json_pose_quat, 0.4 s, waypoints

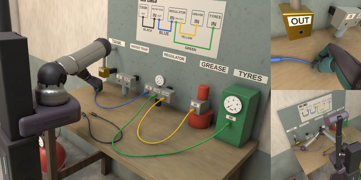R 548 431 16, 27 33 -91, 77 -64 0, 0, tips 16 39 126, 17 53 126, 6 43 74, -10 40 66, -21 39 59. Base. Camera -359 -1001 684, 61 70 -36, 77 -64 6
{"arm": {"position": [0.548, 0.431, 0.016], "rotation": [0.094, -0.885, -0.412, -0.196], "gripper": 0.000, "thumb": [0.016, 0.039, 0.126], "index": [0.017, 0.053, 0.126], "middle": [0.006, 0.043, 0.074], "ring": [-0.010, 0.040, 0.066], "little": [-0.021, 0.039, 0.059]}, "base": [0.000, 0.000, 0.000]}

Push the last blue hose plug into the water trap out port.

{"arm": {"position": [0.502, 0.395, 0.018], "rotation": [0.091, -0.890, -0.400, -0.197], "thumb": [0.016, 0.054, 0.120], "index": [0.019, 0.039, 0.121], "middle": [0.006, 0.043, 0.069], "ring": [-0.010, 0.040, 0.061], "little": [-0.021, 0.039, 0.056]}}
